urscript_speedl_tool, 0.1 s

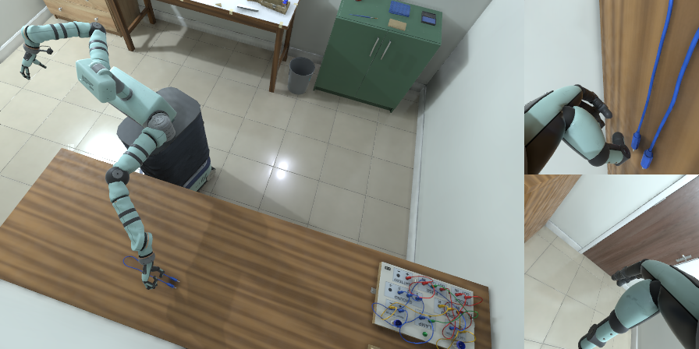R -1095 1197 1180, -11 99 10, -58 1 -81, 81, tips 13 -10 103, 18 89 104, 3 90 105. L -337 1344 171, 63 72 -29, 41 0 91, 14, tips 14 -21 90, 14 -58 92, 6 -36 62. Base. Camera 1384, 6 89 46, 100 -7 0

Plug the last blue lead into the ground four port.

speedl(in_tool([0.000, 0.000, 0.000, 0.00, 0.00, 0.00]), a=5) # right
rq_move(0) # right
set_thumb([0.000, 0.000, 0.000]) # right
set_index([0.000, 0.000, 0.000]) # right
set_middle([0.000, 0.000, 0.000]) # right
speedl(in_tool([0.000, 0.014, 0.004, 0.00, 0.00, 0.00]), a=5) # left
rq_move(210) # left
set_thumb([0.000, 0.000, 0.000]) # left
set_index([0.000, 0.000, 0.000]) # left
set_middle([0.000, 0.000, 0.000]) # left
set_base([0.000, 0.000, 0.00])
